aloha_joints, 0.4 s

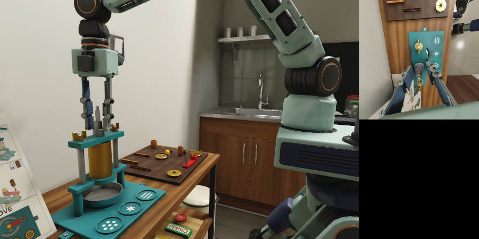R joints -51 41 -28 75 19 68 96, 523 325 234, 2 0 -100, -97 -26 -2, 38. Torso joints 343. Base. Camera 78 727 339, 45 -88 -17, -89 -46 1
[-0.884, 0.719, -0.495, 1.301, 0.337, 1.189, 1.682, 0.28, 0.343, 0.000, 0.000, 0.000]

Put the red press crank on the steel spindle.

[-0.846, 0.621, -0.522, 1.366, 0.308, 1.218, 1.642, 0.28, 0.343, 0.000, 0.000, 0.000]
